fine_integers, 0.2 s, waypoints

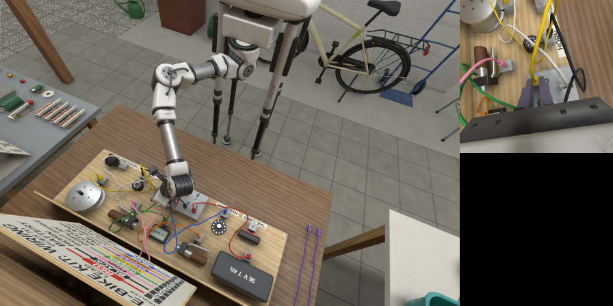R 828 -71 877, -2 -55 -83, -100 -1 2, 12. Base. Camera 1041 254 1658, -54 -16 -83, -41 91 9
82824,-7063,87700,18933,-18701,5447,1192,0,0,0

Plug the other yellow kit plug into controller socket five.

82754,-6970,87105,18828,-18703,5791,0,12,-3,-2
